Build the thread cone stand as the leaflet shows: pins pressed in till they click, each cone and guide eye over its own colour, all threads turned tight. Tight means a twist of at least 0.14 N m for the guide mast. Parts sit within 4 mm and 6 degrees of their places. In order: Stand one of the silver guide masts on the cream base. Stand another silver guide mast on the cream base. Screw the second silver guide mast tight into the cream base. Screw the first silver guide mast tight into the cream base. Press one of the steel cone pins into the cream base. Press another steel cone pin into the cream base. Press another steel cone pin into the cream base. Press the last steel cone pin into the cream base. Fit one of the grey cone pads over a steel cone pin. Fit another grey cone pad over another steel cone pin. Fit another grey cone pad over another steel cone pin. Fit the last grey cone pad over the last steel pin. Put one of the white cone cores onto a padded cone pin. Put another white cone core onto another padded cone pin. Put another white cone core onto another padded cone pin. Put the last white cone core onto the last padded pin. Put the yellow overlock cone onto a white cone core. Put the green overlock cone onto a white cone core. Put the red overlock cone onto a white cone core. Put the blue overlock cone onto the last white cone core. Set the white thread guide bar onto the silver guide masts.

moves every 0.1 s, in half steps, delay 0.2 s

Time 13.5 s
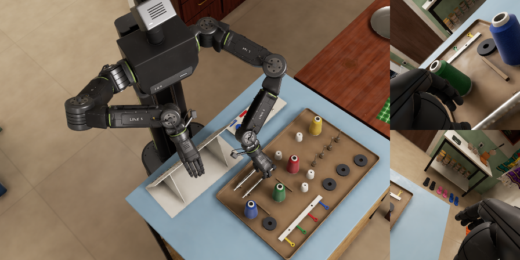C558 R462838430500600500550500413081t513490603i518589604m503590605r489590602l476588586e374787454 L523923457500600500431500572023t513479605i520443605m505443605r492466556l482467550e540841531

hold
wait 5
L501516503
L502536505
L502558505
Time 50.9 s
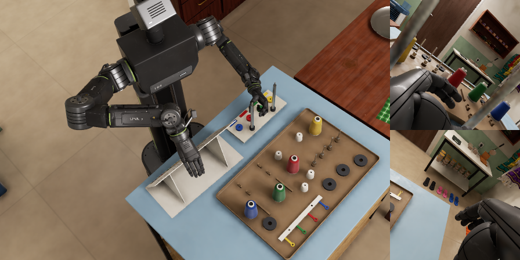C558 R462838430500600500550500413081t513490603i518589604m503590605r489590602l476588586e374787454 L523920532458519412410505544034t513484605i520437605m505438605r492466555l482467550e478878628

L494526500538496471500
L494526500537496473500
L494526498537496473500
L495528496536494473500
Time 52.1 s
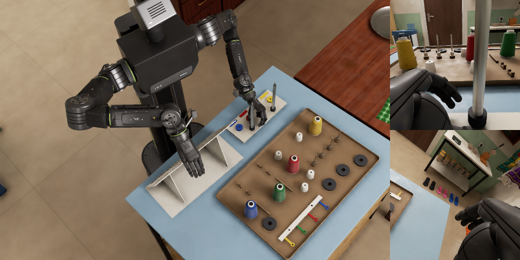C558 R462838430500600500550500413081t513490603i518589604m503590605r489590602l476588586e374787454 L523936527483575436412517544034t513484605i520437605m505438605r492466555l482467550e496872630

hold
L494498498
L481498482
L469496467
L482496468
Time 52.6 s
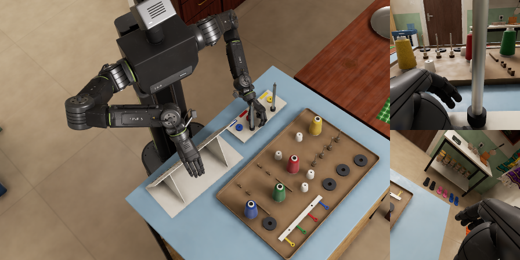C558 R462838430500600500550500413081t513490603i518589604m503590605r489590602l476588586e374787454 L523936527483575436412517544034t513484605i520437605m505438605r492466555l482467550e496873629

L504498478
L518498496
L520498509
L520500514
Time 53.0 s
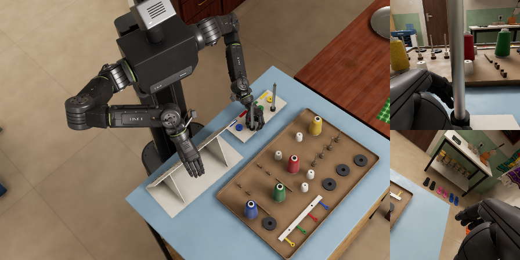C558 R462838430500600500550500413081t513490603i518589604m503590605r489590602l476588586e374787454 L521936522483575436412517544036t513486605i520437605m505438605r492466555l482467550e499875627

L524500511t498493499
L526500503t497491499
L525500494t497488499
L522500487t497486499
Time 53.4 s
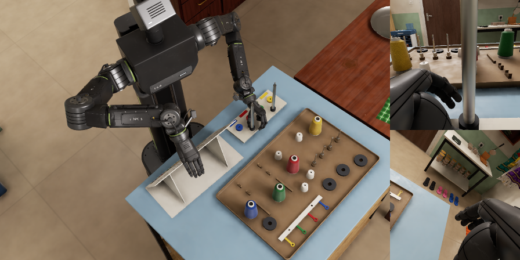C558 R462837430500600500550500413081t513490603i518589604m503590605r489590602l476588586e374787454 L524936524482575437412517544042t515492605i520437605m505438605r492466555l482467550e500873627

L520500482t500484499
L523500483t503483499
L527502491t505480498
L515502512t507477498
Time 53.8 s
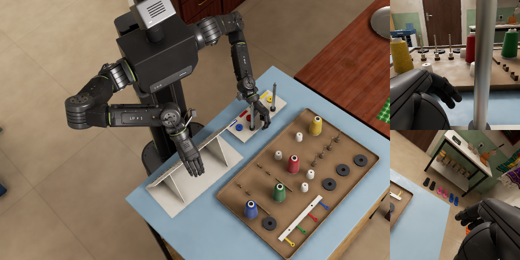C558 R462837430500600500550500413081t513490603i518589604m503590605r489590602l476588586e374787454 L527935523482575437412517545044t507494604i520437605m505438605r492466555l482467550e504873626

L492502533t507481498
L462500539t502502501e447492529
L444496526t500509502
L440498495t499510502
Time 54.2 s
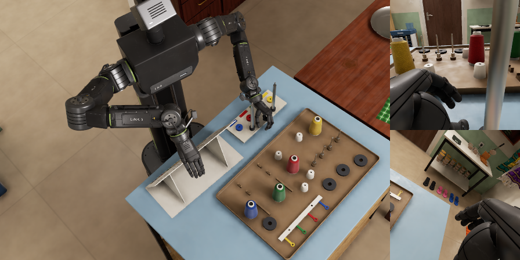C558 R463838429500600500550501413081t513490603i518589604m503590605r489590602l476588586e374787454 L529936525482575437412517545023t513473603i520437605m505438605r492466555l482467550e500872628

L451498471
L478500466t500503500
L506500477
L520500497
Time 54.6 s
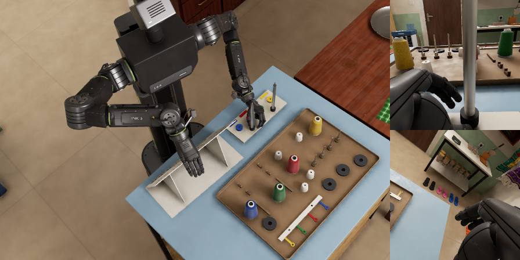C558 R462837430500600500550500413081t513490603i518589604m503590605r489590602l476588586e374787454 L520936524483575436412517544033t513483605i520437605m505438605r492466555l482467550e497874628

L520498509
L520498514
L524500511t497493499
L526500503t497492499
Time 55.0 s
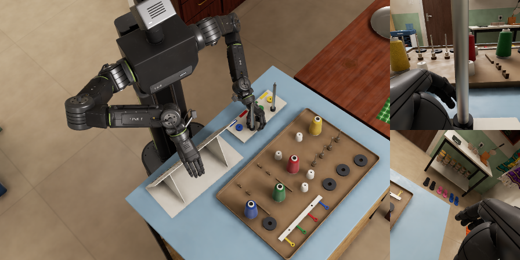C558 R462838430500600500550500413081t513490603i518589604m503590605r489590602l476588586e374787454 L522936523483575436412517544040t515490605i520437605m505438605r492466555l482467550e499874627

L527500495t497489499
L522498487t498486499
L520500482t501484499
L523500483t504483499
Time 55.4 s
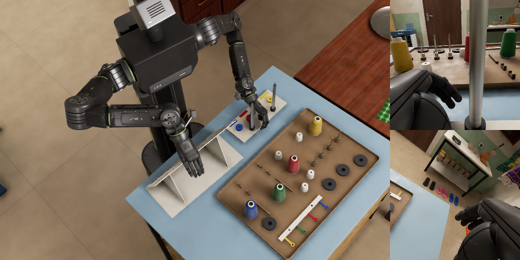C558 R462837430500600500550500413081t513490603i518589604m503590605r489590602l476588586e374787454 L526936523482575437412517545042t509492604i520437605m505438605r492466555l482467550e502873627

L527502491t506481499
L515502512t508478498
L495502532t508473497e464496523
L466502534t505487498
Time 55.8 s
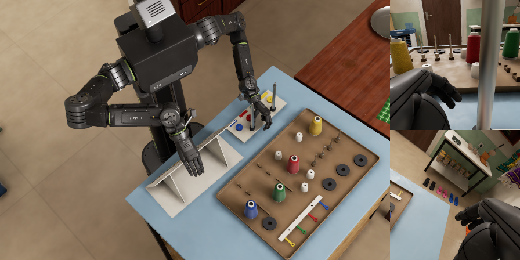C558 R462837430500600500550500413081t513490603i518589604m503590605r489590602l476588586e374787454 L529936522482576437412516545047t508497604i520437605m505438605r492466555l482467550e505872626

L446498525t500505501
L439498497t498511502
L448498473
L478500466
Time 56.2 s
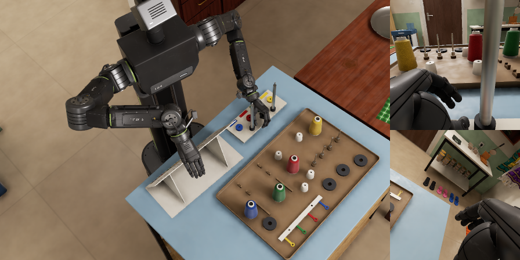C558 R462838430500600500550500413081t513490603i518589604m503590605r489590602l476588586e374787454 L524936527483575437412517544027t514477603i520437605m505438605r492466555l482467550e496873629

L507498475
L521500495
L520498509
L520500514
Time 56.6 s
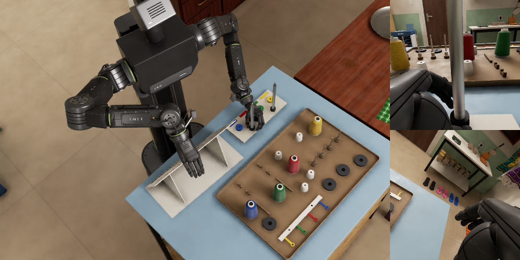C558 R462838429500600500550500413081t513490603i518589604m503590605r489590602l476588586e374787454 L521936522483575437412517544036t513486605i520437605m505438605r492466555l482467550e498875627

L524500511t498493500
L526500503t497491500
L527500497t497489499
L524500487t497486499
